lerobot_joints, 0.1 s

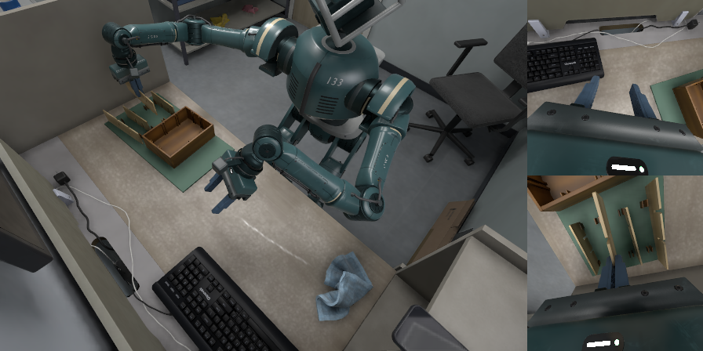R joints 61 74 -41 83 -100 108 -82, 429 -524 136, 0 1 -100, 100 -7 0, 3. L joints 76 19 -53 94 -127 90 33, 579 28 219, 56 -29 -77, -46 -89 0, 55. Torso joints 262. Base. Camera 767 301 812, -46 -32 -83, -65 76 6
{"right_j1.pos": 60.5, "right_j2.pos": 74.2, "right_j3.pos": -41.4, "right_j4.pos": 82.9, "right_j5.pos": -100.3, "right_j6.pos": 108.4, "right_j7.pos": -82.3, "right_grip.pos": 3, "left_j1.pos": 75.6, "left_j2.pos": 19.4, "left_j3.pos": -53.2, "left_j4.pos": 94.3, "left_j5.pos": -126.9, "left_j6.pos": 89.5, "left_j7.pos": 32.5, "left_grip.pos": 50, "t1.pos": 261.7, "forward.pos": 0.0, "left.pos": 0.0, "turn_left.pos": 0.0}

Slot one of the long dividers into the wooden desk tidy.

{"right_j1.pos": 62.5, "right_j2.pos": 73.5, "right_j3.pos": -41.1, "right_j4.pos": 84.9, "right_j5.pos": -99.8, "right_j6.pos": 111.2, "right_j7.pos": -87.5, "right_grip.pos": 0, "left_j1.pos": 75.6, "left_j2.pos": 19.4, "left_j3.pos": -53.2, "left_j4.pos": 94.3, "left_j5.pos": -126.9, "left_j6.pos": 89.5, "left_j7.pos": 32.5, "left_grip.pos": 50, "t1.pos": 261.6, "forward.pos": 0.1, "left.pos": 0.0, "turn_left.pos": 0.0}
